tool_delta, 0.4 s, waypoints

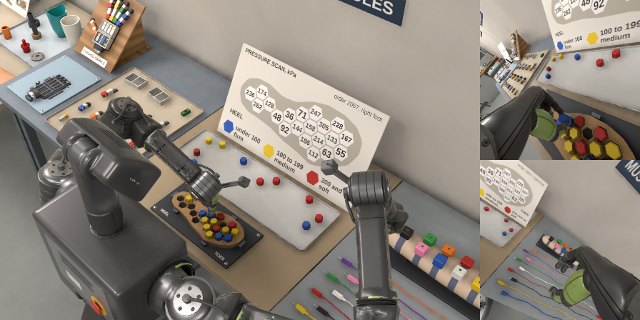R 229 1014 768, -15 98 -11, 70 18 69, 38, tips 15 21 124, 24 73 125, 6 73 125, -10 40 66, -21 39 59. L -135 1308 1105, 1 100 -1, 19 -1 -98, 7, tips 15 -31 124, 15 -62 126, 7 -43 69, -10 -41 61, -22 -40 55. Base. Camera 1373, -3 71 70, 100 4 0

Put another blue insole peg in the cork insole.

R500500499500500500499t500500500i500501500m500500500r500500500l500500500 L452505509500499489493t500495499i500504499m500500500r500500500l500500500 B500500500
